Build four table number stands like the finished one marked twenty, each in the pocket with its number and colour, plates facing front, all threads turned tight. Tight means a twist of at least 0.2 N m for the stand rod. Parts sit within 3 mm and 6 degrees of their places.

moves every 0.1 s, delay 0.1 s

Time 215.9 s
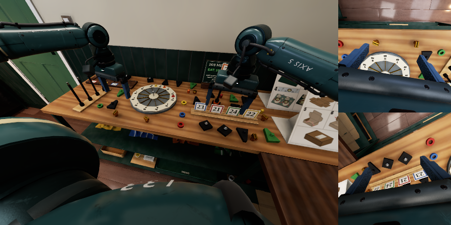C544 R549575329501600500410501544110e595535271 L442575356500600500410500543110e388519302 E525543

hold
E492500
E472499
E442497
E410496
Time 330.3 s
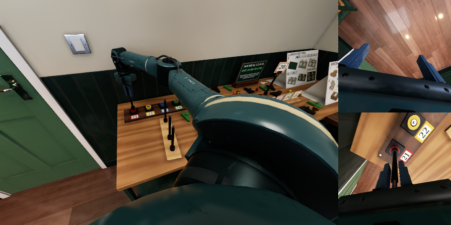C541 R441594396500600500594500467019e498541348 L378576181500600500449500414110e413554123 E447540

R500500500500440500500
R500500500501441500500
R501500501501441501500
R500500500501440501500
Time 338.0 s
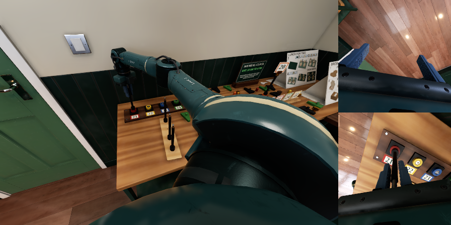C541 R441594396500600500543500590019e498542348 L378576181500600500449500414110e413554123 E447540

R500500499501440501500
R500500500501440500500
R500500501501441500500
R499500500500440501500
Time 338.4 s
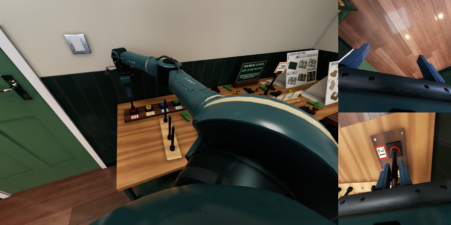C541 R441594397500600500457500590019e498542348 L378576181500600500449500414110e413554123 E447540

R500500500500441501500
R500500500501441500500
R500500500501440500500
R500500500500441500500
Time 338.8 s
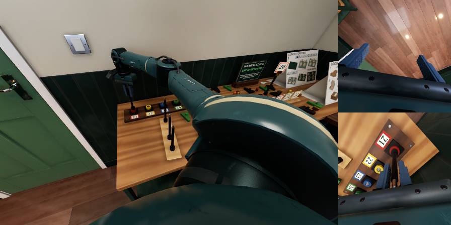C541 R441594397500600500402500522019e498542348 L378576181500600500449500414110e413554123 E447540

R500500500500441500500
R500500500500450501500
R500500500500472501500
R500500500500492500500
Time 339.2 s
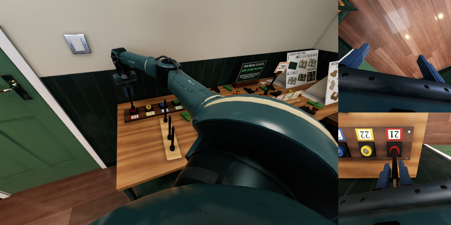C541 R441594397500600500419500442019e498542348 L378576181500600500449500414110e413554123 E447540

hold
hold
R500500500500500500481
hold
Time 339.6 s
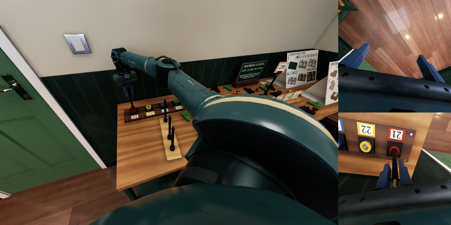C541 R441594397500600499423500436019e498542348 L378576181500600500449500414110e413554123 E447540

hold
hold
R500500500500510500500
R500500500500533500500
